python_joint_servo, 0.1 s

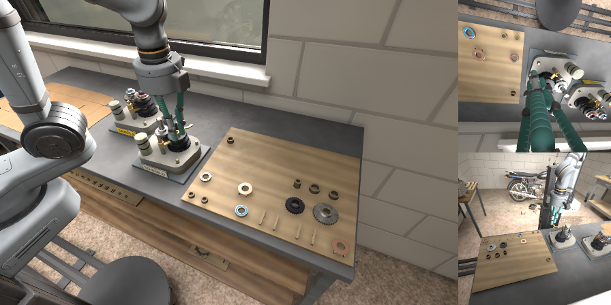R joints 22 22 -2 119 -21 74 64, 382 -231 176, -1 0 -100, -79 62 1, 16. Torso joints 721. Base. Camera 27 -577 557, 63 33 -70, 43 -90 -4
arm.servo_j([0.389, 0.378, -0.037, 2.082, -0.366, 1.298, 1.109])
arm.gripper.move(0.016)
torso.move(0.721)
base.move(0.000, 0.000, 0.000)

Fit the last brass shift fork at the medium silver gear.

arm.servo_j([0.340, 0.333, -0.093, 2.114, -0.378, 1.332, 1.033])
arm.gripper.move(0.009)
